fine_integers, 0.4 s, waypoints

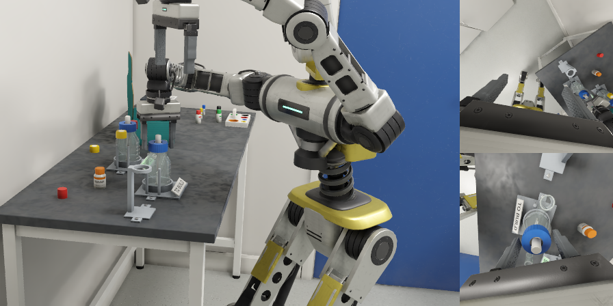R 319 -313 135, 0 0 -100, 97 -22 0, 65. L 468 34 415, 0 0 -100, 0 -100 0, 110. Base. Camera 1062 1106 592, -55 -79 -28, -83 56 5
31943,-31339,13490,-24537,-19556,22,6456,46765,3432,41521,31409,16,11,11000,0,0,0

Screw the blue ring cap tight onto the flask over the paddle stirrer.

31888,-31365,13577,-24150,-20050,28,6443,46746,3426,41531,31410,10,12,11000,0,0,-1
